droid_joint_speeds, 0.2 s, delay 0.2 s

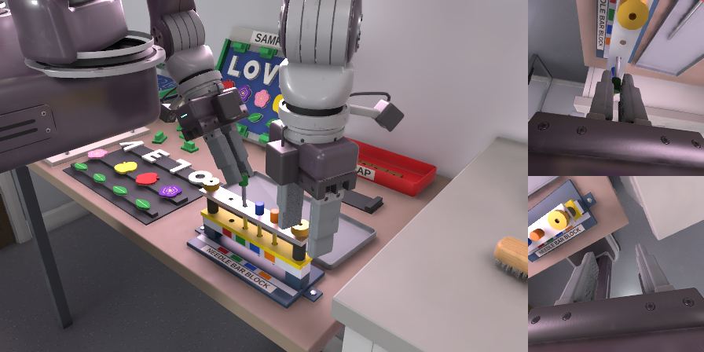R joints 55 9 54 118 96 0 47, 183 -365 948, 0 1 -100, -31 -95 -1, 50. L joints -53 33 42 96 -46 -27 11, 252 -189 931, 0 -53 -85, 100 1 -1, 13. Torso joints 822. Base. Camera -152 -597 1239, 66 58 -48, 66 -75 1

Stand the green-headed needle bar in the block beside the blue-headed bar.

[0.00, -0.01, 0.01, 0.00, 0.00, 0.00, 0.00, 0.47, 0.01, 0.16, 0.05, -0.14, 0.05, -0.06, -0.08, 0.70, 0.000, 0.000, 0.000, 0.00]
